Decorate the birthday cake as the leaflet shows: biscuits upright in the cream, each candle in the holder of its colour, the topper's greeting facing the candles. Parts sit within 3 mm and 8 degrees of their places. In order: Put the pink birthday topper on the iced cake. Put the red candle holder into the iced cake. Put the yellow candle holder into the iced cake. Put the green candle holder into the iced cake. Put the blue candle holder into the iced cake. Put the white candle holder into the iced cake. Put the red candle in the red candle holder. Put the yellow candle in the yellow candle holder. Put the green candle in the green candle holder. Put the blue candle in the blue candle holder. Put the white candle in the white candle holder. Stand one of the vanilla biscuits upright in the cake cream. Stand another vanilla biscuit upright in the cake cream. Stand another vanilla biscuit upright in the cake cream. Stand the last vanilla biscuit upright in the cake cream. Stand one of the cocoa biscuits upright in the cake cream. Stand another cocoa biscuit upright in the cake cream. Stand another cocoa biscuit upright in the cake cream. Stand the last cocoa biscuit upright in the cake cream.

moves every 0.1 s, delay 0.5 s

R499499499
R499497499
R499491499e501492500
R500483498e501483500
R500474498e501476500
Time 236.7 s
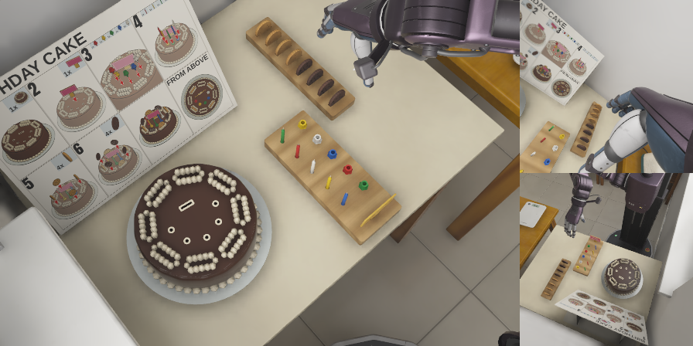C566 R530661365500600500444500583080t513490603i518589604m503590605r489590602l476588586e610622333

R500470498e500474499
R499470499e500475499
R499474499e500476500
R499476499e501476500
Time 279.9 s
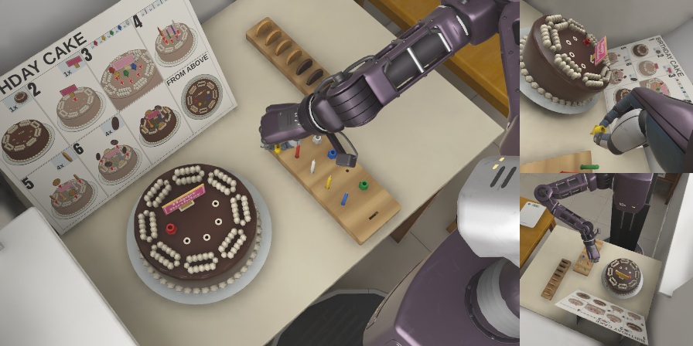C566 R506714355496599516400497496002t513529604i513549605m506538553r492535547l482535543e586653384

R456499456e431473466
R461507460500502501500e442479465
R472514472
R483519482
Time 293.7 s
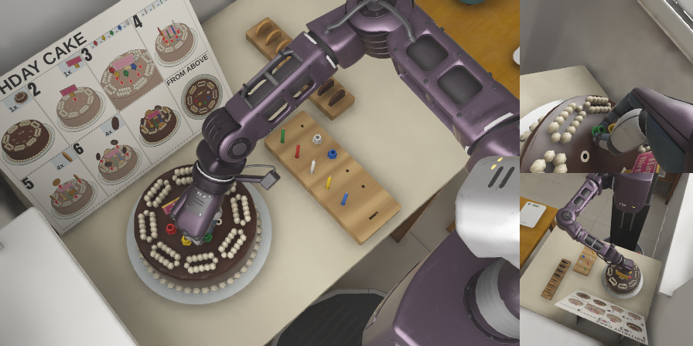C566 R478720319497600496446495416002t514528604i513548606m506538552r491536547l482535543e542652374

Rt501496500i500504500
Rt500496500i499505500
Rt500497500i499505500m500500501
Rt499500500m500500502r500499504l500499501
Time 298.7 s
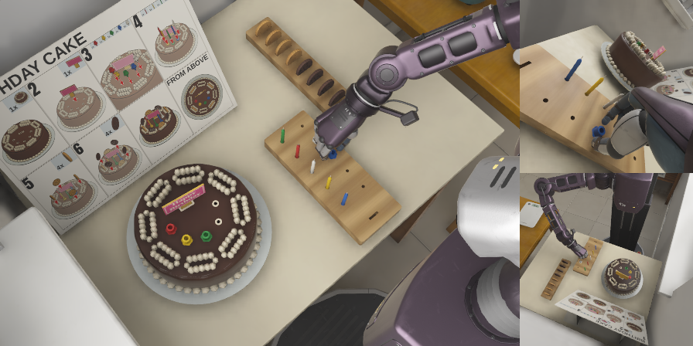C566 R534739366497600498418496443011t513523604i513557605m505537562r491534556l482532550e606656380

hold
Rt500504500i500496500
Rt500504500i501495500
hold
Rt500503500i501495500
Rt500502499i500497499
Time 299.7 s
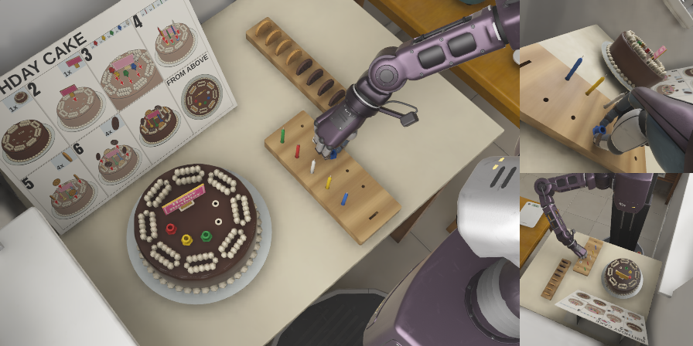C566 R535739366497600498418496443003t513528605i514550606m505537562r491534556l482532550e606656380

Ri502489496m500500497r500500498l501500498
Rr500500498l500500498
Rt502511497m500500497r500500498l500500498
hold
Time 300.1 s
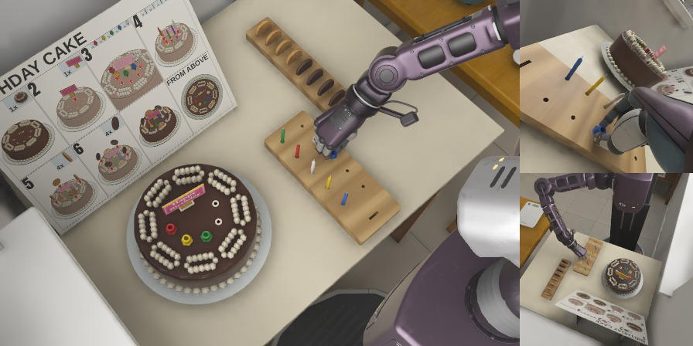C566 R535739366497600498418496443001t513529604i513549605m505537560r491534554l482533548e606656380

R499498499m500500498r500500498l500501498
R500493499m500500498r500501498
R499486499
R498476495500498500500
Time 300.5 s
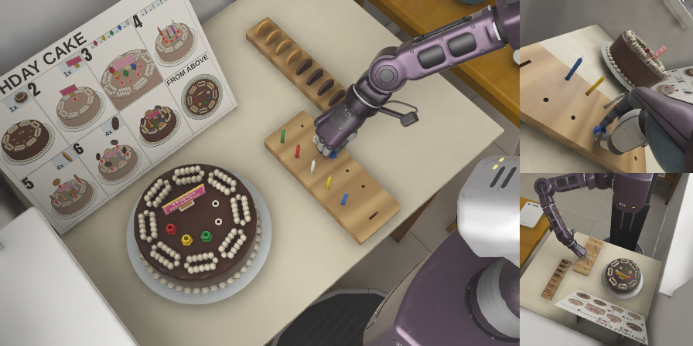C566 R535739366497600498418496443001t512529604i513549605m505537557r492533551l482533545e606656380

R495468488500496500500m500501499r500501499l500501499e504484500
R488463477500491500500e495484503
R480462469500485499500
R472466465499481499500
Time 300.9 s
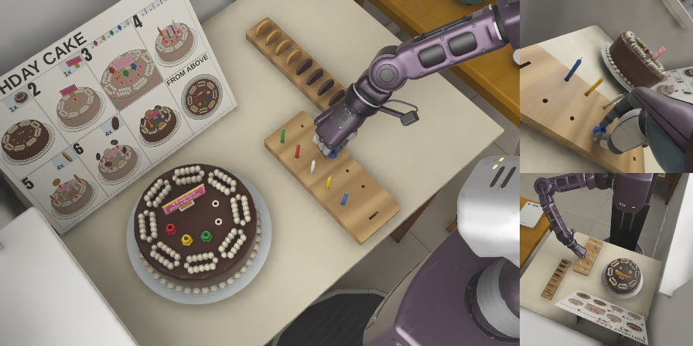C566 R535737366497600498418497443001t513529604i514549605m505537554r492534549l482534544e606655380

R467469466499479499500r500501499
R465475468499479500500
R465478470500478500500
R464481473500479500500e448494506
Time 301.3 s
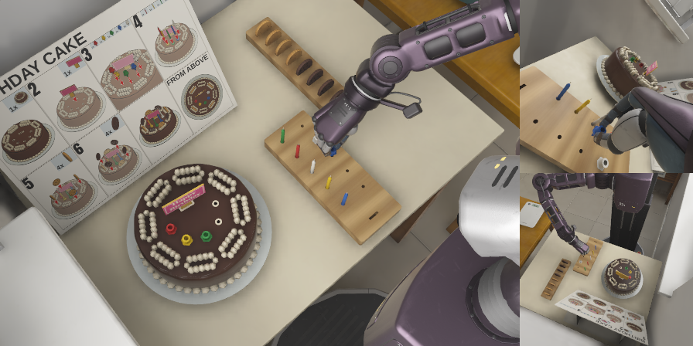C566 R532726361497600498422496437002t513529604i514549605m505538553r492535548l482535543e608650380

R463482474500479500500e445494502
R461484475500479501500e443495498
R458485475499478501500e441499494
R454488474499479501500e438501489
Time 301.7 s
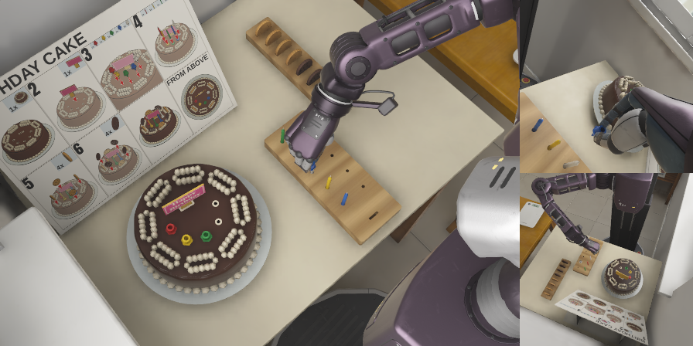C566 R519714347499600497445497417002t513529604i514549605m505538553r492536547l482535543e590647384

R452491473500480500500
R453499473500483500500
R458507476500486500500
R471515483500492501500
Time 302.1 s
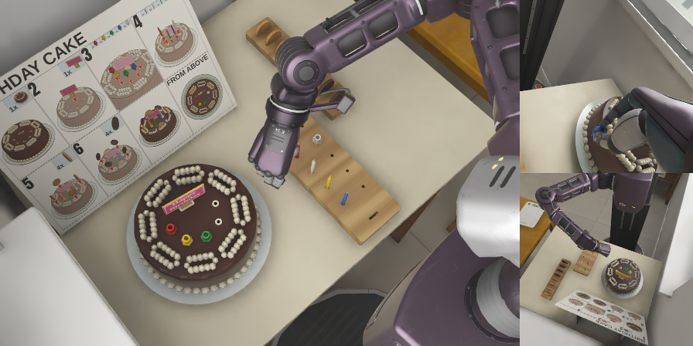C566 R507708339499600497466497406002t513529604i514549605m505538553r492536547l482535543e574645385

R484519490
R494517495e492507495
R498512498
hold
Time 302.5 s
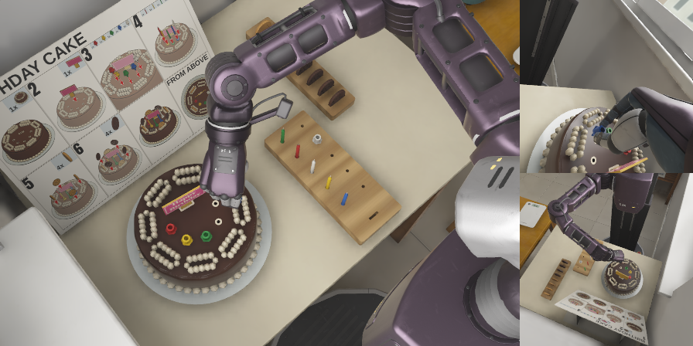C566 R489706329500600496491496401002t513529604i514549605m505538553r492536547l482535543e550646379

R500503499
R501500499501500500500
R501500499
hold
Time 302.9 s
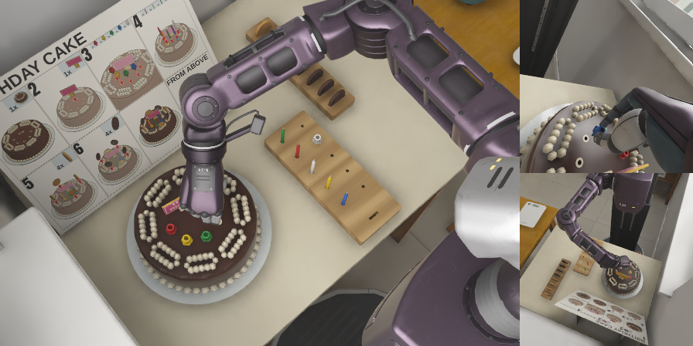C566 R483712326500600496496496400002t513529604i514549605m505538553r492536547l482535543e541651374

R500502499
R501506499499500500500
R501508499
R501508499
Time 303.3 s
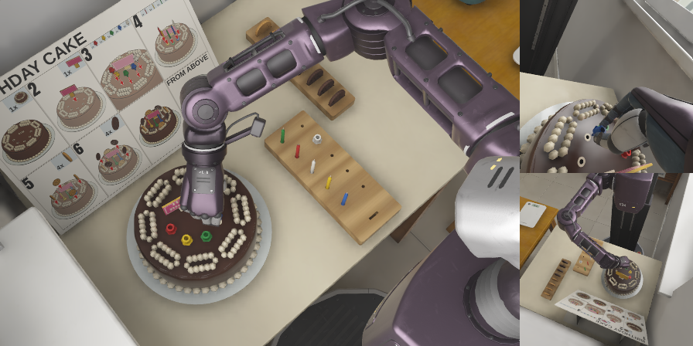C566 R483713326500600496495496400002t513529604i514549605m505538553r492536547l482535543e540651373

R500507499
R500508498t503511496
R500508498
R500508498
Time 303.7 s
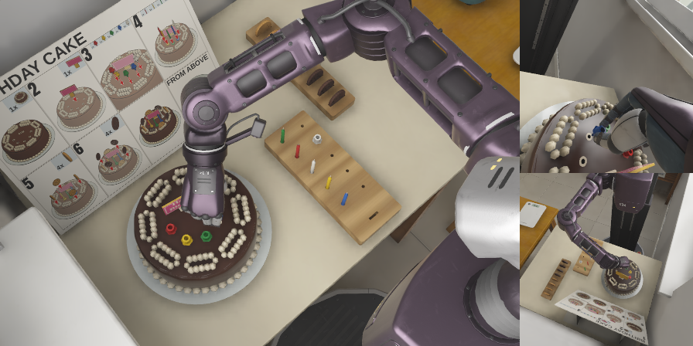C566 R483715326500600496496496400002t513529604i514549605m505538553r492536547l482535543e540652373

R500506499
hold
hold
hold
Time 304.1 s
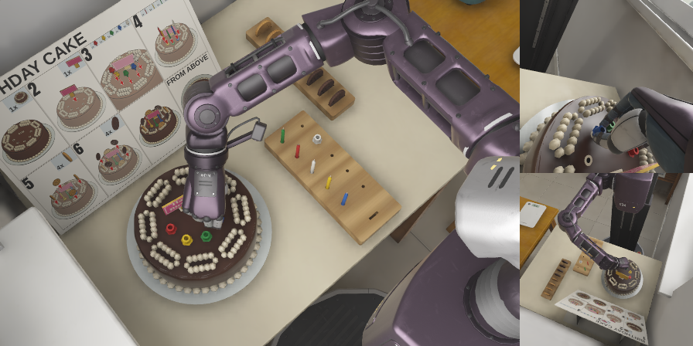C566 R484718326500600496495496400002t514529604i514549605m505538553r492536547l482535543e540655373

Rt501506498i501495498
Rt500501500i500499500
Rt500498500i500502500
Rt500496500i499503500
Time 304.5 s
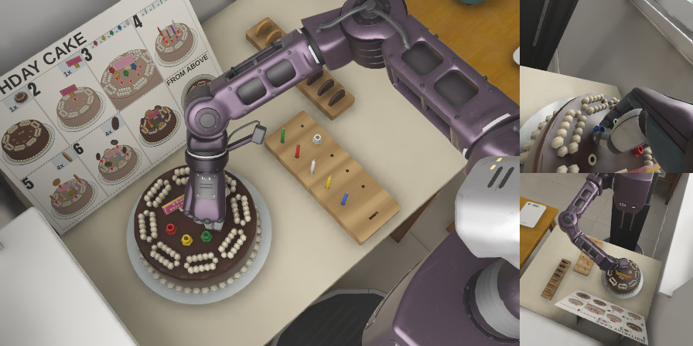C566 R483720326500600496496496400002t514529604i514549605m505538553r492536547l482535543e540656373

Ri500503500
hold
Ri500502500m500499504r500500503l500500502
Rt499499500m500500504r500499503l500499502
Rm500500504r500499506l500498505
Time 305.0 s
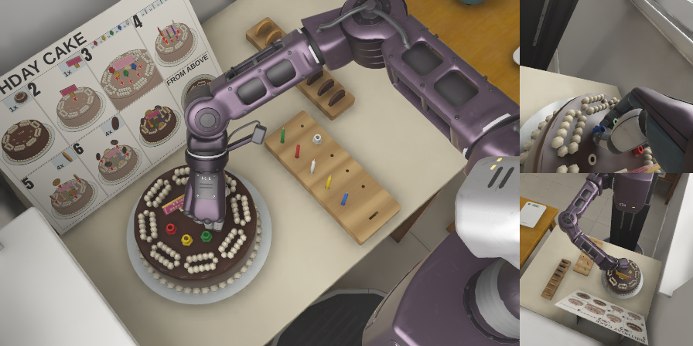C566 R484720326500600496495496400004t514527604i513551605m505538553r492536547l482535543e540656373

Rm500501503r500499504l500499503
Rm500498504r500500503
Rr500500502l500500501
Rm500499503
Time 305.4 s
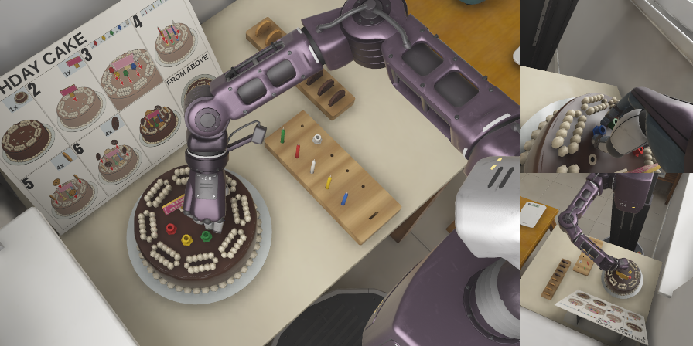C566 R484720326500600496495496400008t514525604i513554605m505537556r492535549l482534544e540656373

R500498499t500498500i500502500l500500501
R501493499r500499501l501500502
R503488502
R511484511500502502500i499500500
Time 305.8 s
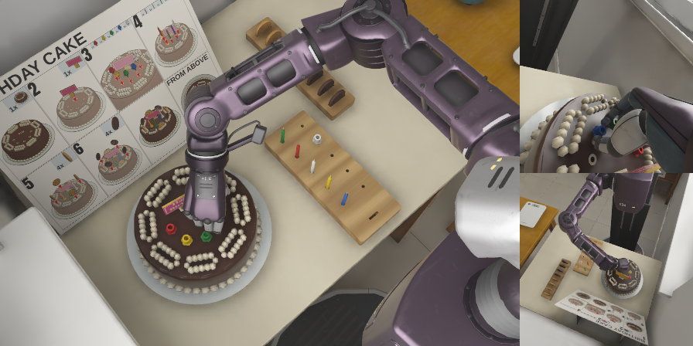C566 R484720326500600496495496400009t513524604i513554605m505537560r492535553l482533547e540656373

R521484522501504503500e533487518
R533488533501508505500e549487523
R540493540501511507500e562490523
R544498544501514508500e572493520
R544502545502515509500
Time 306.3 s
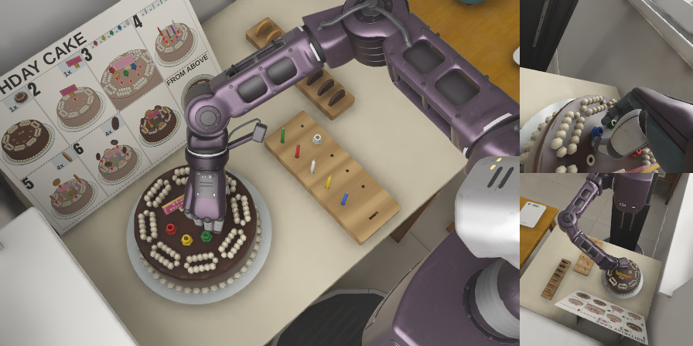C566 R484718326500600496495496400011t513523604i513556605m505536562r492534555l482533549e541655373

R543506544503516509500
R543508543504516509500
R543510543504516508500
R542514543504515508500e561503490
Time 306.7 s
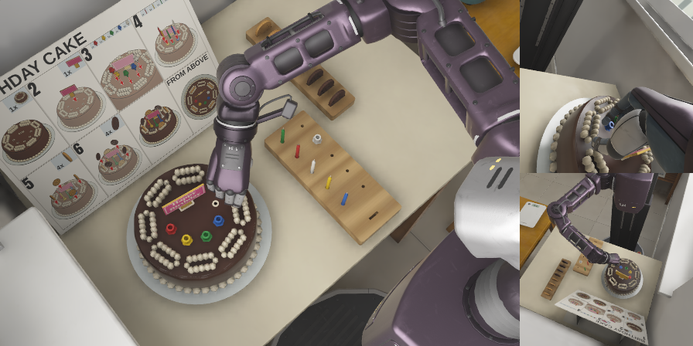C566 R494713338493600497487496401011t513523604i512556605m505536562r492534555l482533550e557651381

R539519540504513507500e550503488
R535524536504510505500
R525526525503507503500
R515526515
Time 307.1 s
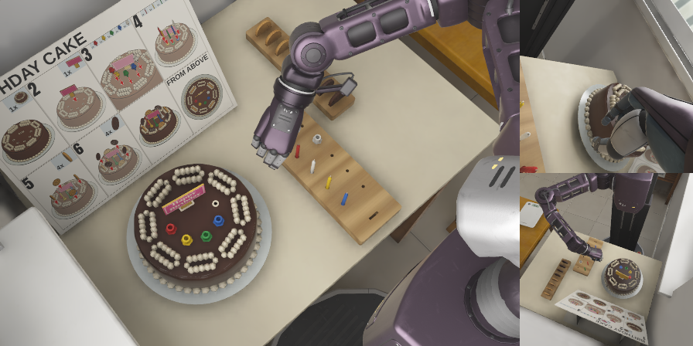C566 R511715357479598504465496406011t513523604i512556605m505536562r492534555l482533550e591651384

R505520505
R501513502
R499506500
hold
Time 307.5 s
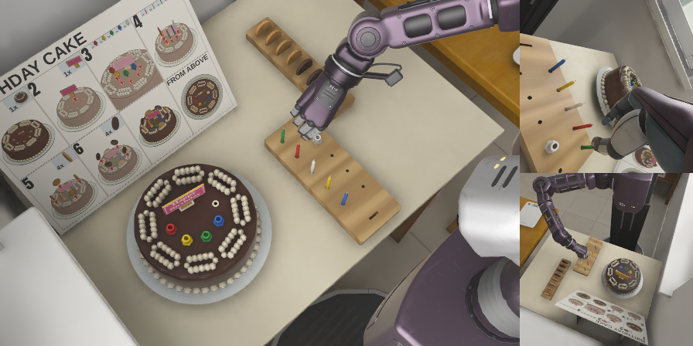C566 R524721371473596511452496412011t513523604i512556605m505536562r492534555l482533550e604652381

hold
hold
R500502497
R500506495
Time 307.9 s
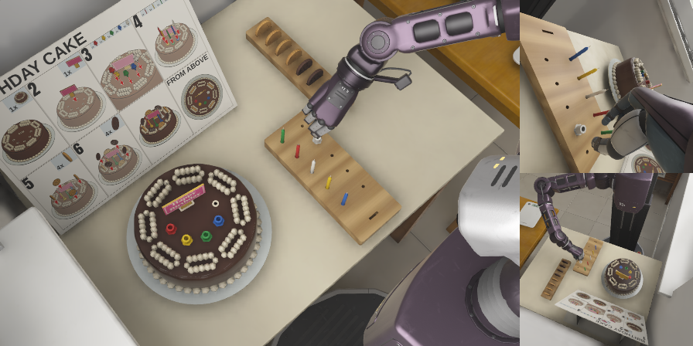C566 R528729375472595513449497414011t513523604i512556605m505536562r492534555l482533550e606656380

R500510494
R500512495
R501514497
R500515498
R500513499
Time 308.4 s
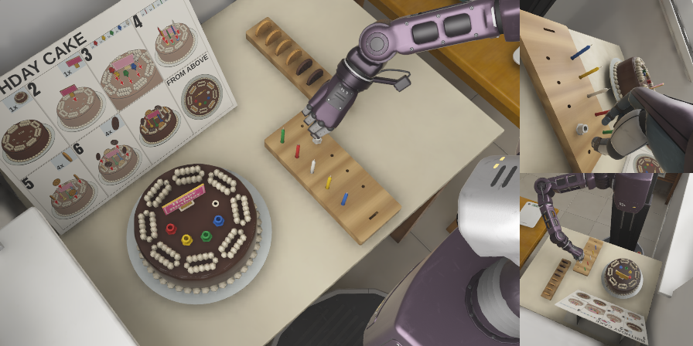C566 R528730375472595513449497414011t513523604i512556605m505536562r492534555l482533550e606656380

R499510499
hold
hold
hold
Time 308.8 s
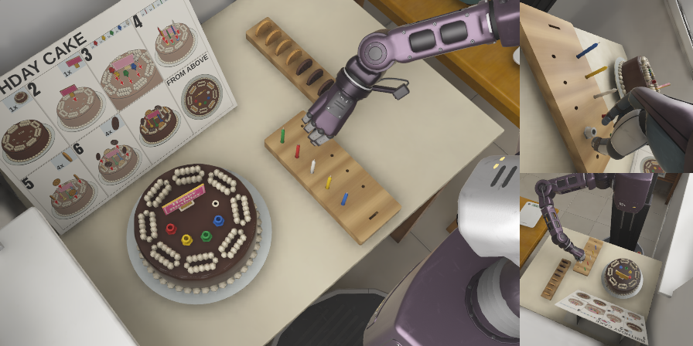C566 R528735374472595513449497414011t513523604i512556605m505536562r492534555l482533550e605658380

Rt500504500i501495500
hold
Ri501495500
Rt500503500i500495500
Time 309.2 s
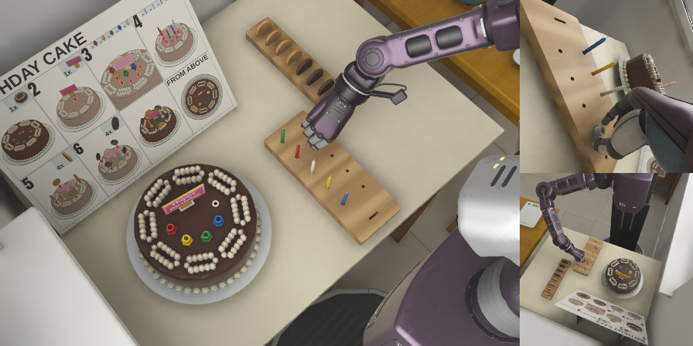C566 R528739374472595513449497414011t513523604i512556605m505536562r492534555l482533550e604660380

Rt500503500i500495500
Ri501494500
Ri501496499
Rt500506498i501493497m500500499r500500499l500500499
Rt501511496i501489495m500500497r500500497l500500498
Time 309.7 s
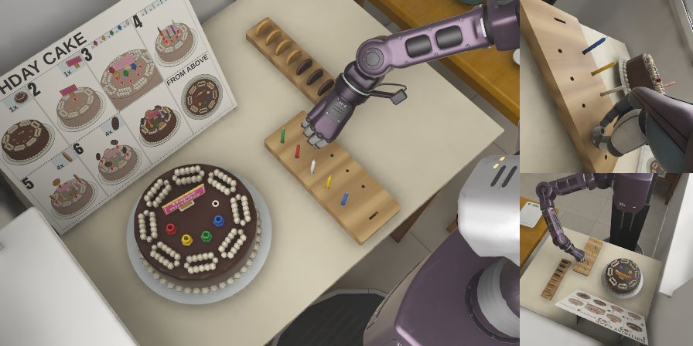C566 R528739374472595513449497414005t513526604i513551605m505536562r492534555l482533550e604660380

Rt501512496
Ri502489496m500500497l501500498
Rm500500497r500500498l501500498
Rr500500498
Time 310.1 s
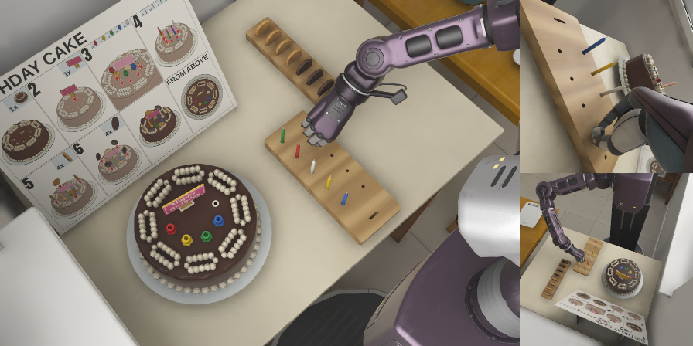C566 R528738374472595513449497414003t513527604i514548606m505536562r492534555l482533550e604660380

Rm500500497r500500498l500500498
hold
Rm500500498r500500498l500500498
R500496499m500500498r500500498
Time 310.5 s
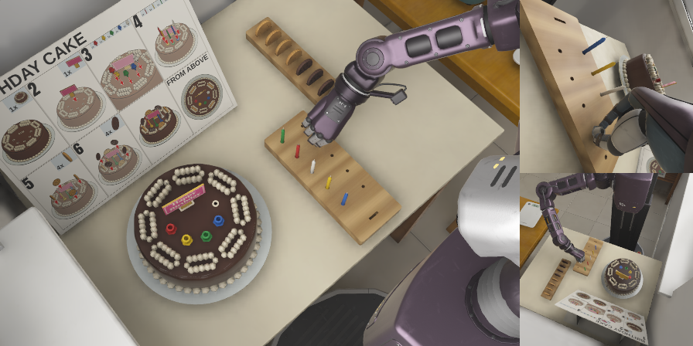C566 R528739374472595513449497414002t513528604i513547605m506537558r492533552l483533547e604660380

R500490499
R499481497500499500500
R499473493500498500500m500501499r499501499l500501499e507486500
R494467484500493500500e502484502
R487464474500487500500
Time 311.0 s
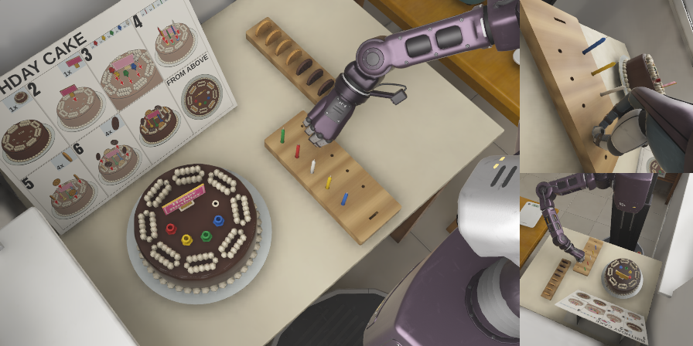C566 R528739374472595513449497414002t513528604i514548605m506537555r492533550l483533544e604660380

R479466467500482500500
R475472466499480500500
R472478469499479499500t502512497r500501499l500501500
R470482472499479500500
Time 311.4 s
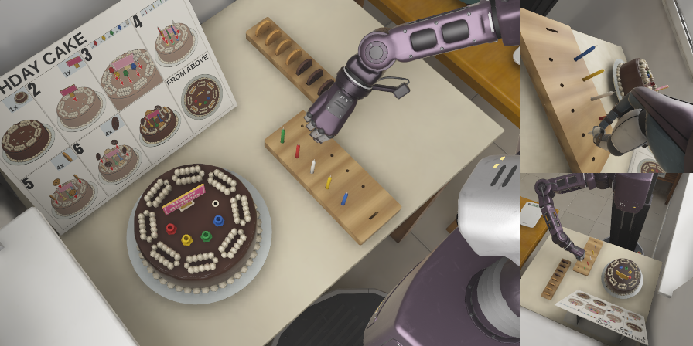C566 R528731372471595513451497413002t513528604i514547605m506537553r492534548l482534543e605657380

R468483474500479500500e454497507
R468485475500479500500e453496505
R467487476500479500500e449497502
R465488477500479500500e449498499
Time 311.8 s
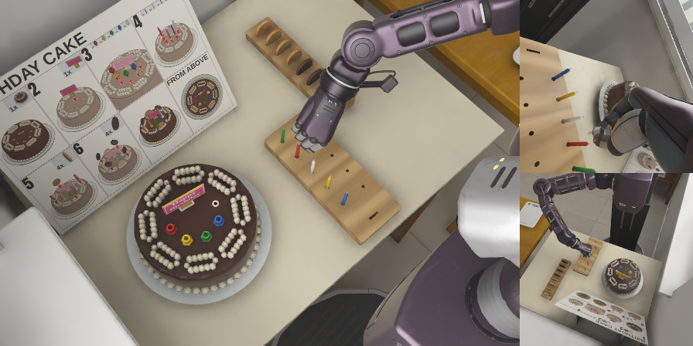C566 R519719359469595505475497403002t513528604i514548605m506538553r491534548l482534543e597653383

R462489476500479500500e445499495
R458490475500479500500e440501490
R456493474500481500500e439502485
R456496474500484501500e444502482
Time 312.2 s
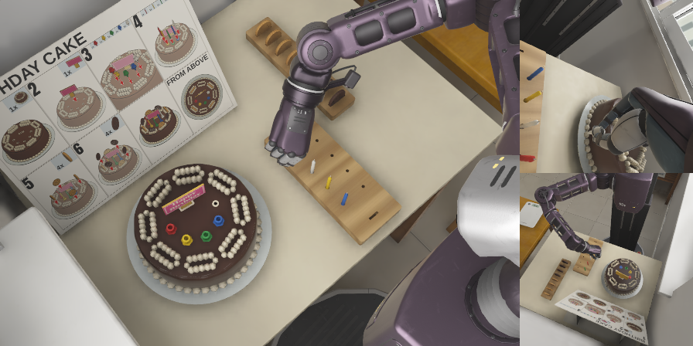C566 R507713350470595496502497400002t513528604i514548605m506538553r492535547l482535543e579652385

R464502478500489501500
R476508484
R488510491
R496510496
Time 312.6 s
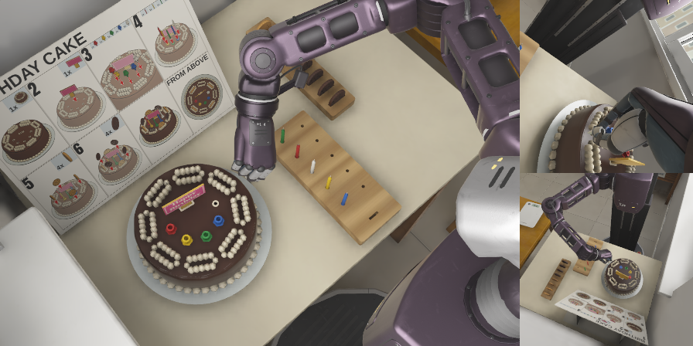C566 R495710342471595489526496403002t513528604i514548605m506538553r492535547l482535543e563652383

R499507498
hold
hold
hold
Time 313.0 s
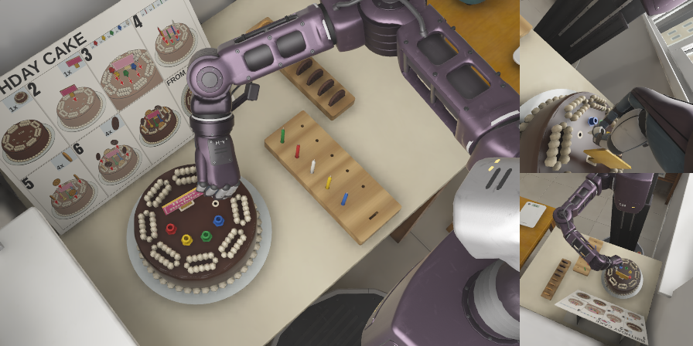C566 R483711335473595485538496408002t513528604i514548605m506538553r492535547l482535543e546653376

hold
hold
R501501498501500499500
R501503498
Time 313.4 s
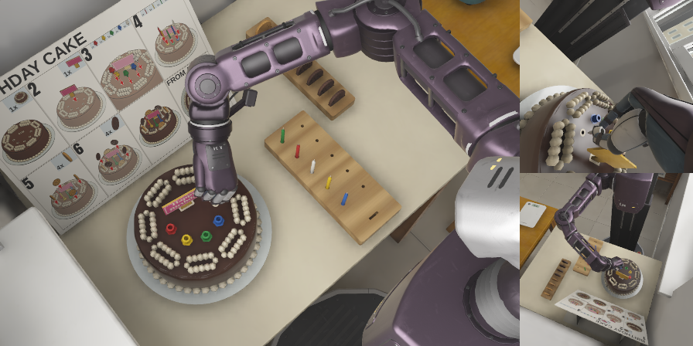C566 R482713334472595485537496407002t513528604i514548605m506538553r492535547l482535543e544656375

R500505498
R500506498501500500500
R500506498
R500506499
R500507499
R500507499
R500508499
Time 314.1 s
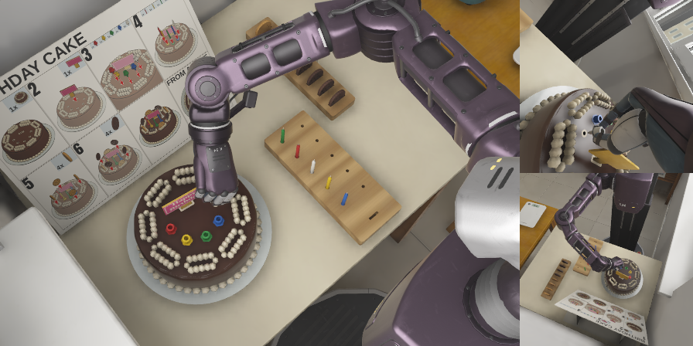C566 R482714334473595486537497407002t513528604i514548605m506538553r492535547l482535543e544656375

R500507499
R500505499
hold
hold
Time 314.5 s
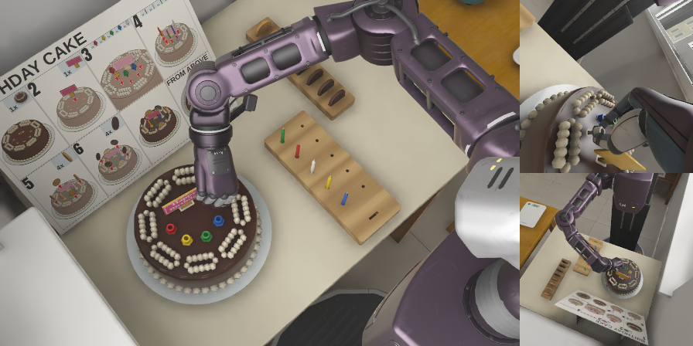C566 R482717334473595486538497407002t513528604i514548605m506538553r492535547l482535543e544657375

Rt501509497i501491497r500501500
Rt500503499i500497499
Rt500499500i500501500r500499500
Rt500497500i500503500r500499500
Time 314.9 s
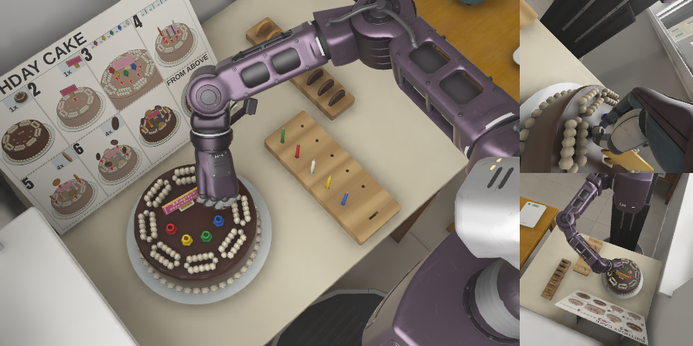C566 R482720334473595486537497407002t513528604i514548605m506538553r492535547l482535543e544659374

Rt500495500i500504500
hold
Rt500499500i499504500m500499502r500500502l500500501
Rm500498504r500500503l501498503
Rm500498504l501498504
Rm500500505r500499505l500499502
Rl500500501
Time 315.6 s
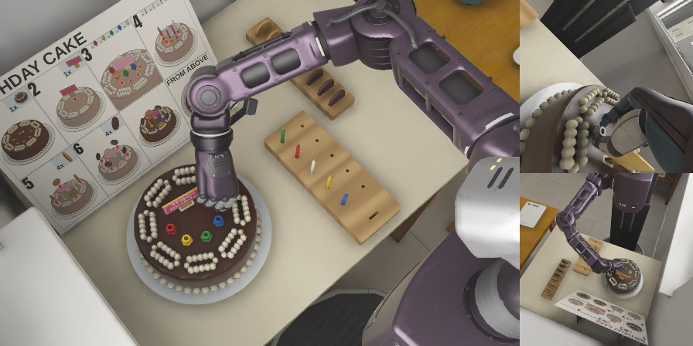C566 R482720334473595486537497407008t513524604i513552606m506538553r492535547l482535543e544659374

Rm500501504r500500504l500500501
Rr500500502
Rl500500501
R500496498m499500501l500500501
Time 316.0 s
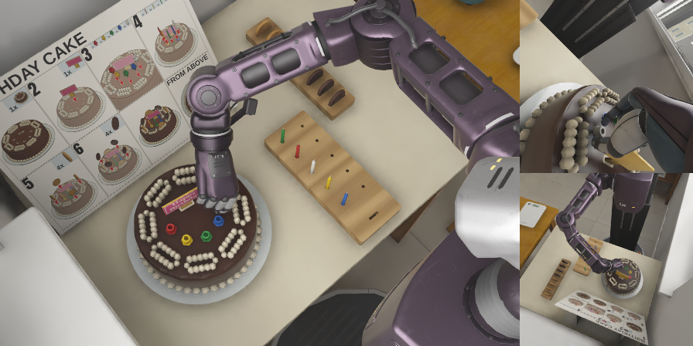C566 R482720334473595486537497407009t513524604i513555606m506536557r492534551l482533546e544659374

R500489498l500500501
R500477499l500500501e501485503
R500466499l500500501e502480504
R500463499e502477504
R500469498
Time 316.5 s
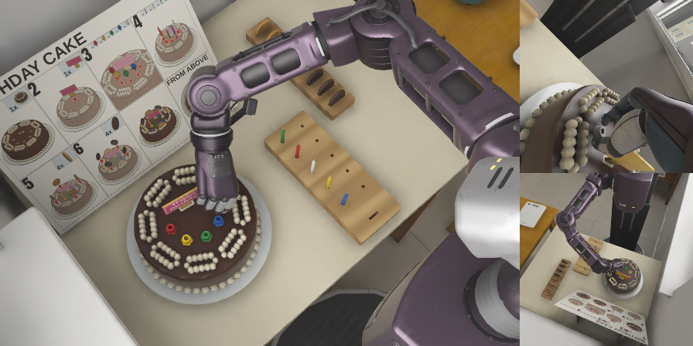C566 R482720334473595486537497407009t513524604i512555606m506537561r492534555l482533548e544659374

R500479498l501500501
hold
hold
hold
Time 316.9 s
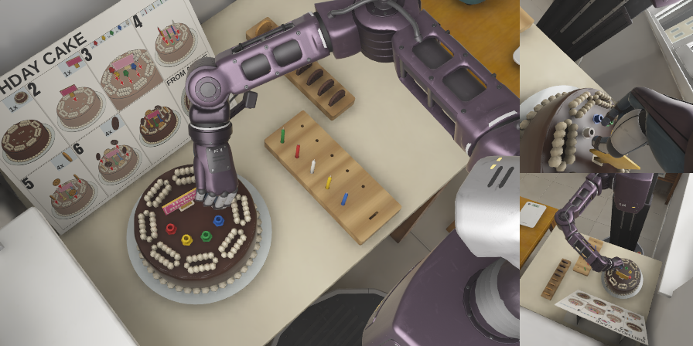C566 R482713334473595487537498407009t513524604i512555606m505536562r492533555l482533549e544655375

R500500499
Rt500496501i500505501
Rt499486502i499516502
Rt500475501i500527500
